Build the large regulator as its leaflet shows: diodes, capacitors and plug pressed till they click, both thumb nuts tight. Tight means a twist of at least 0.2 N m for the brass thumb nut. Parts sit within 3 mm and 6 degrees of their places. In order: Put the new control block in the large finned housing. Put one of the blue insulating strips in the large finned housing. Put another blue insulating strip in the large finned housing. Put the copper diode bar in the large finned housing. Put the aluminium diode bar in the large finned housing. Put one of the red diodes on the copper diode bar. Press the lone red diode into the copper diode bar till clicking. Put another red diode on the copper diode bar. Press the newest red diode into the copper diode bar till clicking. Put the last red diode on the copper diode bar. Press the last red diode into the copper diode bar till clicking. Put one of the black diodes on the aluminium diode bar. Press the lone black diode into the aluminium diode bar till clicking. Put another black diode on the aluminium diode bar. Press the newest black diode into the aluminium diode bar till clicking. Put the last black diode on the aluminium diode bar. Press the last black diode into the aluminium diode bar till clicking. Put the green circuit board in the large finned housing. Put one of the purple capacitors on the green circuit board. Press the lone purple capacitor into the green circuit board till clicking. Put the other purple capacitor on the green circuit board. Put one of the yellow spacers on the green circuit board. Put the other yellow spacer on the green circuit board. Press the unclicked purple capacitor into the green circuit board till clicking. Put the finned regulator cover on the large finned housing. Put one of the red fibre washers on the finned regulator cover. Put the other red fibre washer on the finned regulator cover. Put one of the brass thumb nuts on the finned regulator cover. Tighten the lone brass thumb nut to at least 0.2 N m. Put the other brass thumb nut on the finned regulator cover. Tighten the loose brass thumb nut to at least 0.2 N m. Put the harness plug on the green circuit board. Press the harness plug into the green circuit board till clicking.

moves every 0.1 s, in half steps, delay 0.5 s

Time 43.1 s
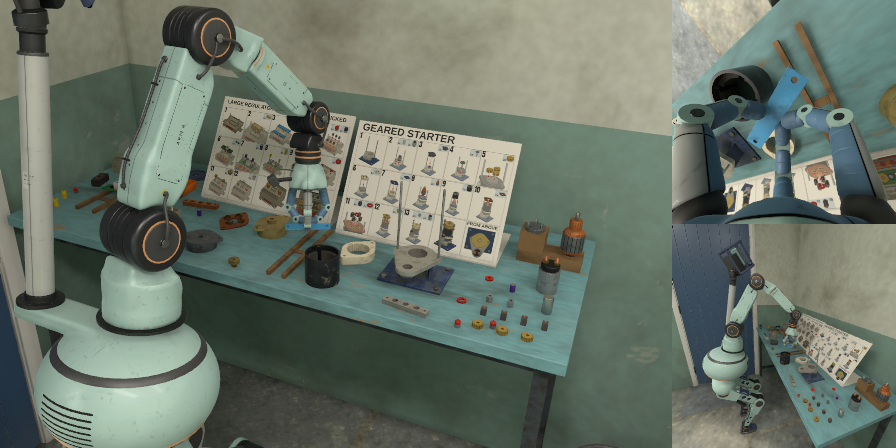C526 R484669596500598480498520598013t500470633i505502632m493502631e438556558

R398502575502510503500
R397502576502510503500
R398502578503508501500
R397502576503508501500
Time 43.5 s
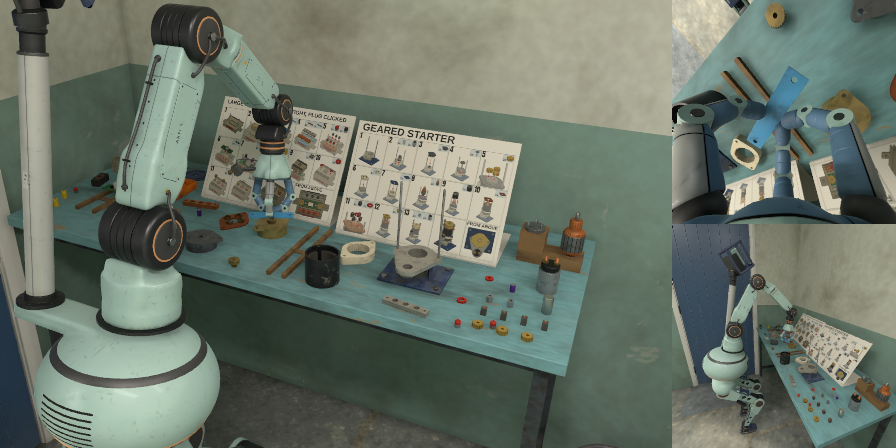C526 R462669612499598482504518598013t500470633i505502632m493502631e433556561

R397502576504508502500
R397502576504508502500
R398504575502510503500
R396512571501514502500
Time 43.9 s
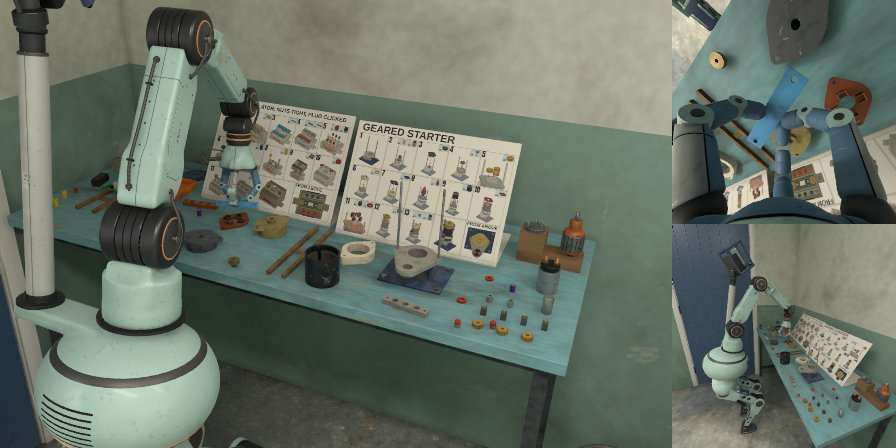C526 R440670628497599483511517598013t500470633i505502632m493502631e428559569

R393520564502520499500
R393530555502528499500
R399540546499534498500
R430548531499526498500
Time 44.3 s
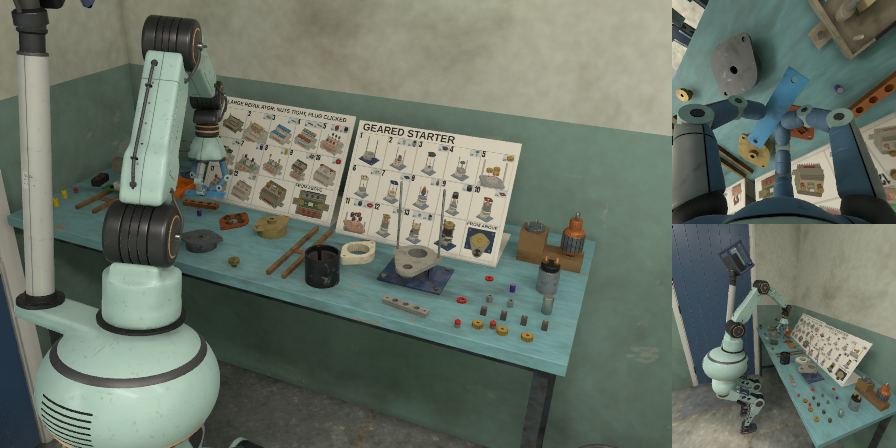C526 R418670644496599485516515597013t500470633i505502632m493502631e421564578

R461548518500512500500
R484530505
R496510500
hold
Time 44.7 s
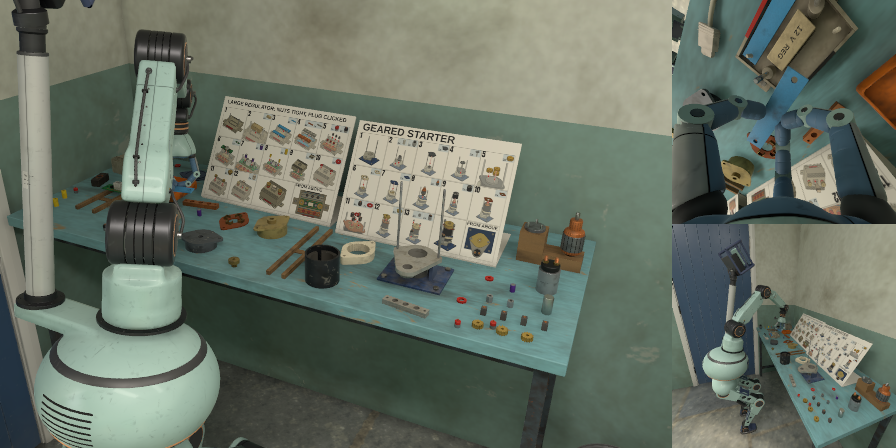C526 R395673657495599486531515594013t500470633i505502632m493502631e412574589

hold
R499512506494500506500
R498524508490500511500
R499524506494500509500
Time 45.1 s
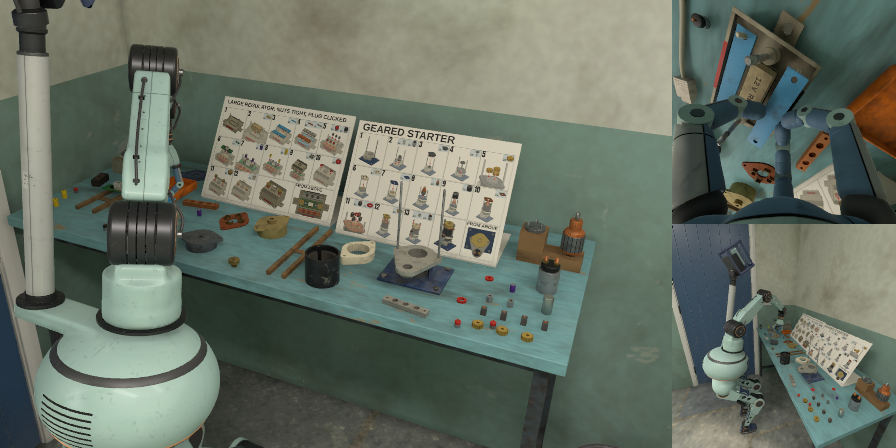C526 R385682661494599485542516589013t500470633i505502632m493502631e407581595

R498516501498500504500
hold
R500504500
hold
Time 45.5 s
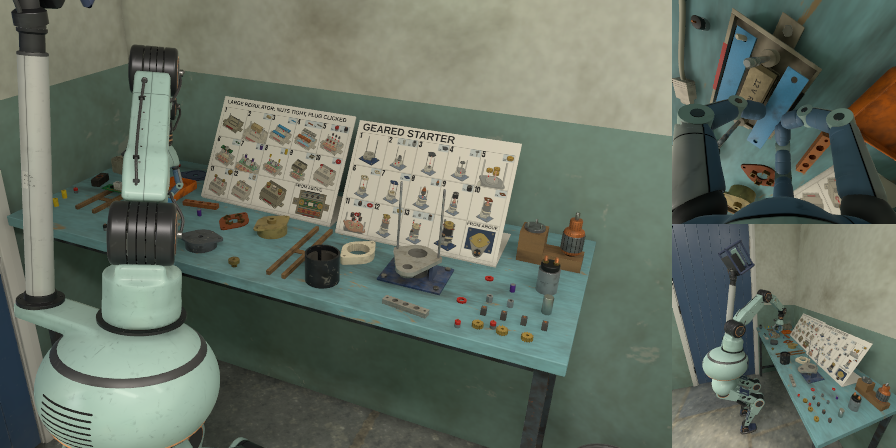C526 R384683661492598484542518589013t500470633i505502632m493502631e407582597

R500502500
hold
Ri496499498
Ri502502499m498503500
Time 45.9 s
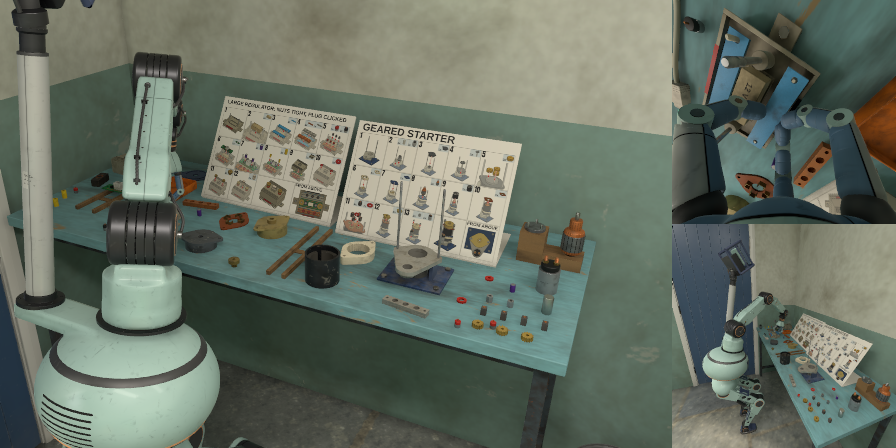C526 R384687662488597481541522588013t500470633i505502632m493502631e408586599

Rt500503500i511508501m490508501
Ri517511501m485510501
Rt500503500m486508501
Rm491505501
Rt500503499
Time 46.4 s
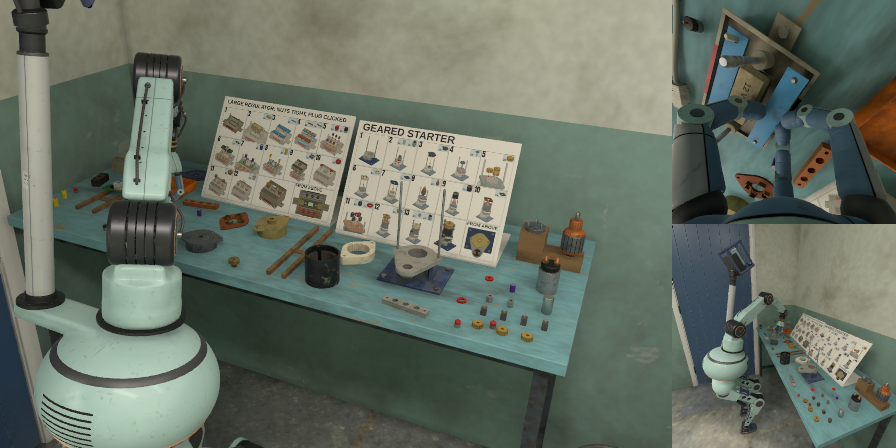C526 R384687662488597481541523588013t500470633i505502632m493502631e408586599

Rt500504499
hold
hold
R501502502t500505498
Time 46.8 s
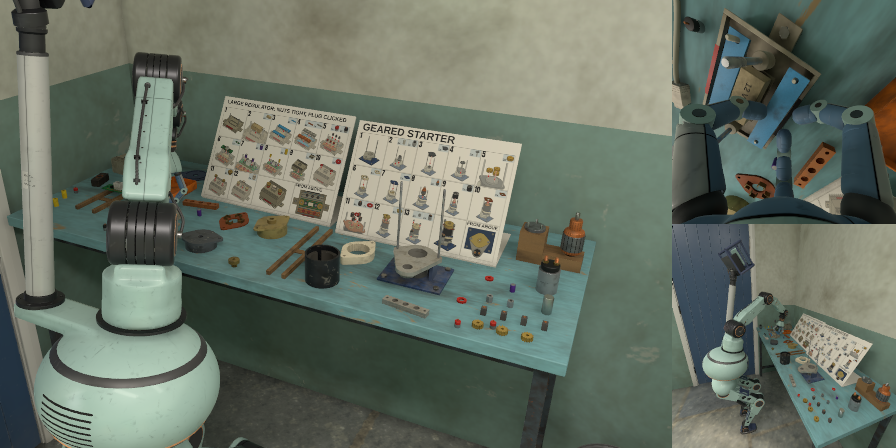C526 R384687662488597481541523588032t500471633i519511633m481511632e408586599

R501492502
R501482502t500505498
R501476502t500505498
R501476502t500500499
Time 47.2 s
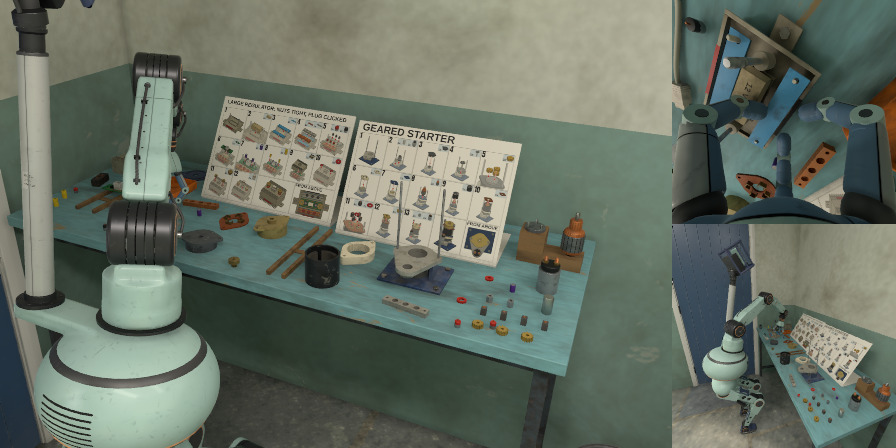C526 R384686662488597481541523588038t500471634i523513633m477513633e408586599

R500484500t500498501
R500494500t500497501
hold
hold
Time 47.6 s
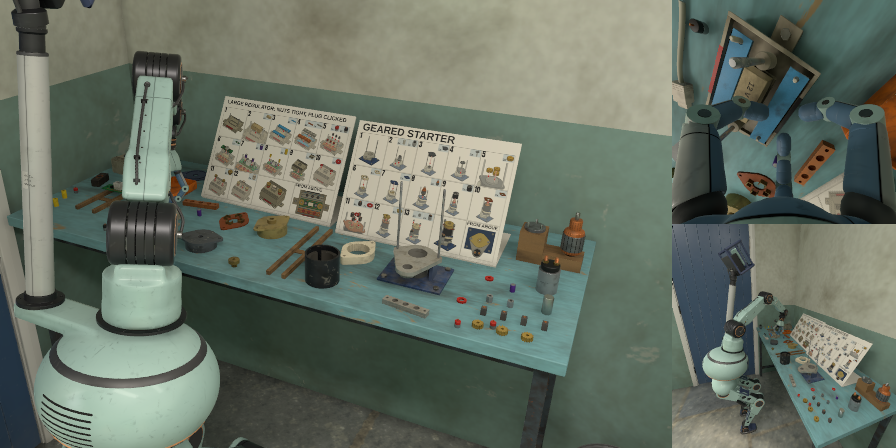C526 R384685662488597481541523588036t500475632i523513633m477513633e408585598

R504484502501506497500t500496500i503502500m497502500
R513472506501514494500
R532484513507534488500
R550508523511554484500
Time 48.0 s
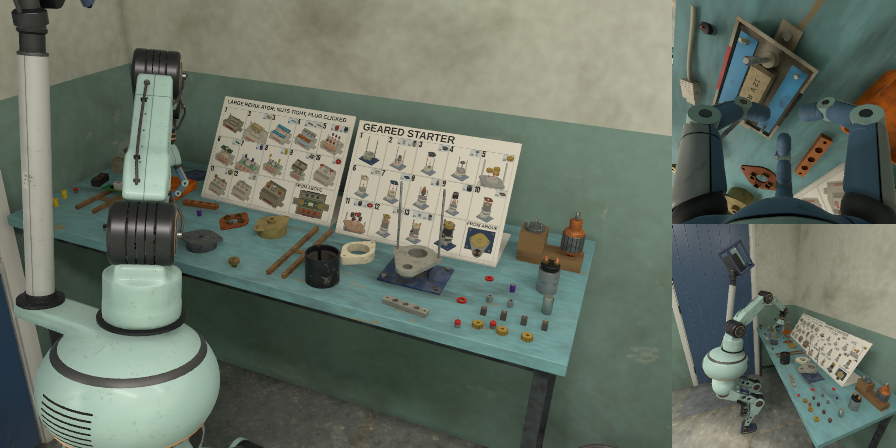C526 R384681662488597481541522589036t500474632i523513633m477513633e408583597

R557518525513564482500
R559522526515566483500
R559522526517566486500
R556522524519564488500
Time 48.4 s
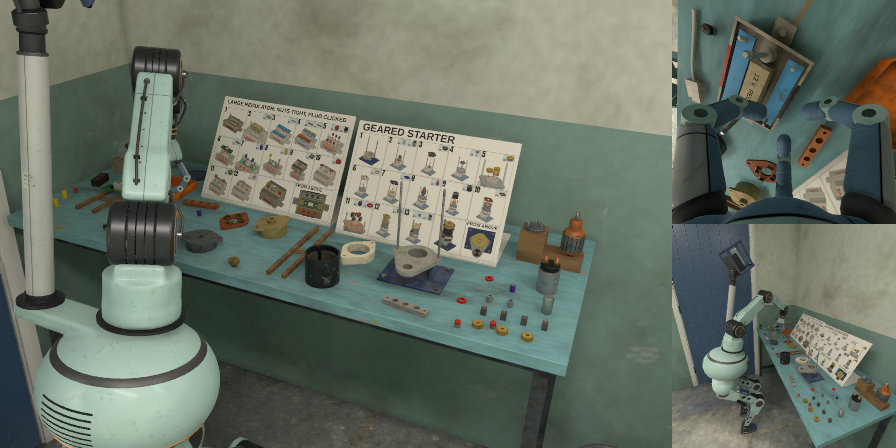C526 R386678663490598483549520585042t500470633i525515633m475514633e408582596

R543530520515550490500
R529536512511532495500
R513524506506514498500
R506508501502504499500
